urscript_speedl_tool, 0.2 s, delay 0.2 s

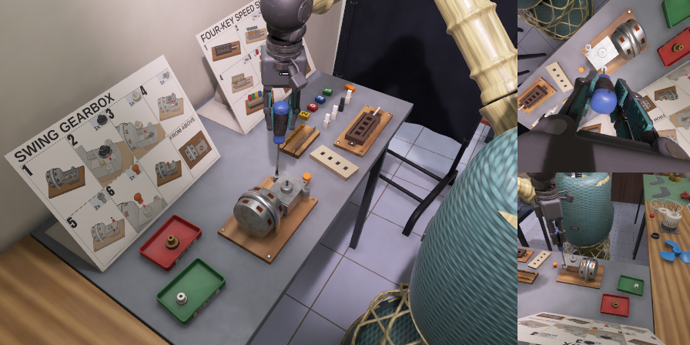R 45 514 661, 0 100 0, -100 0 -4, 31. Camera 761, 0 72 70, 100 0 0

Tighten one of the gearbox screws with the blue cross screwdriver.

speedl(in_tool([0.003, -0.002, 0.000, 0.00, 0.03, 2.13]), a=5)
rq_move(255)
